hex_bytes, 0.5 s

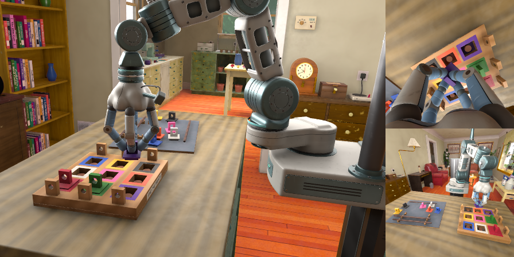R -139 278 754, 0 100 0, -100 0 -9, 22, tips 0 -20 156, 10 0 156, 0 21 156, -9 0 156. Base. Camera 396, 1 29 96, 100 -4 0

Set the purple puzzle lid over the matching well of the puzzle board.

BA8823891804801AFAF4B800800800800800800800800800800800800800800800
